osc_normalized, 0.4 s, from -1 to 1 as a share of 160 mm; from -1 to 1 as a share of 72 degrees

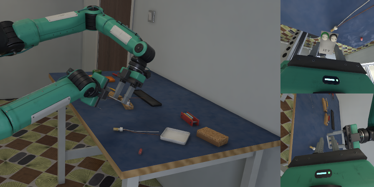R 491 352 154, -17 89 -41, 17 44 88, 26. L 521 414 127, -17 -47 -87, 94 -35 0, 51. Camera 1106 -526 511, -44 84 -31, 87 49 9

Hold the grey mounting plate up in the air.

[0.000, 0.001, 0.000, 0.000, 0.000, 0.000, 0.53, -0.017, -0.032, 0.013, 0.000, 0.000, 0.000, 0.25]
